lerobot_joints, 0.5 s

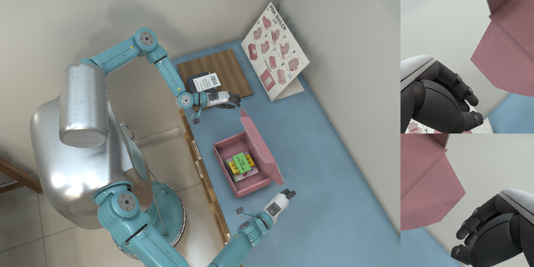R joints 51 67 -76 91 -76 -18 152, 588 -354 143, 66 19 -72, 69 20 69, 10, tips 15 34 124, 21 59 126, 4 59 125. L joints 86 29 -123 99 -24 -61 125, 590 81 145, 66 -19 -72, -69 20 -69, 9, tips 15 -35 124, 21 -59 125, 4 -59 125. Torso joints 391. Base. Camera 207 -544 1354, 14 42 -90, 92 -40 -4
{"right_j1.pos": 51.3, "right_j2.pos": 67.1, "right_j3.pos": -76.2, "right_j4.pos": 90.6, "right_j5.pos": -76.5, "right_j6.pos": -18.4, "right_j7.pos": 152.0, "right_grip.pos": 10, "right_thumb_x.pos": 15.2, "right_thumb_y.pos": 34.5, "right_thumb_z.pos": 124.4, "right_index_x.pos": 20.9, "right_index_y.pos": 59.5, "right_index_z.pos": 125.5, "right_middle_x.pos": 4.1, "right_middle_y.pos": 59.4, "right_middle_z.pos": 125.3, "left_j1.pos": 86.1, "left_j2.pos": 29.3, "left_j3.pos": -123.0, "left_j4.pos": 99.4, "left_j5.pos": -24.4, "left_j6.pos": -60.9, "left_j7.pos": 124.7, "left_grip.pos": 10, "left_thumb_x.pos": 15.0, "left_thumb_y.pos": -34.6, "left_thumb_z.pos": 124.3, "left_index_x.pos": 21.0, "left_index_y.pos": -59.1, "left_index_z.pos": 125.1, "left_middle_x.pos": 3.7, "left_middle_y.pos": -59.1, "left_middle_z.pos": 125.1, "t1.pos": 391.0, "forward.pos": 0.0, "left.pos": 0.0, "turn_left.pos": 0.0}

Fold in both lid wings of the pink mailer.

{"right_j1.pos": 53.0, "right_j2.pos": 64.3, "right_j3.pos": -77.9, "right_j4.pos": 92.6, "right_j5.pos": -63.6, "right_j6.pos": -20.2, "right_j7.pos": 138.5, "right_grip.pos": 11, "right_thumb_x.pos": 15.5, "right_thumb_y.pos": 33.6, "right_thumb_z.pos": 124.8, "right_index_x.pos": 20.9, "right_index_y.pos": 59.7, "right_index_z.pos": 125.9, "right_middle_x.pos": 4.1, "right_middle_y.pos": 59.6, "right_middle_z.pos": 125.3, "left_j1.pos": 84.7, "left_j2.pos": 24.4, "left_j3.pos": -121.0, "left_j4.pos": 96.0, "left_j5.pos": -21.9, "left_j6.pos": -61.6, "left_j7.pos": 122.9, "left_grip.pos": 10, "left_thumb_x.pos": 15.2, "left_thumb_y.pos": -34.5, "left_thumb_z.pos": 124.3, "left_index_x.pos": 21.0, "left_index_y.pos": -59.2, "left_index_z.pos": 125.0, "left_middle_x.pos": 3.7, "left_middle_y.pos": -59.2, "left_middle_z.pos": 125.1, "t1.pos": 390.7, "forward.pos": 0.0, "left.pos": 0.0, "turn_left.pos": 0.0}
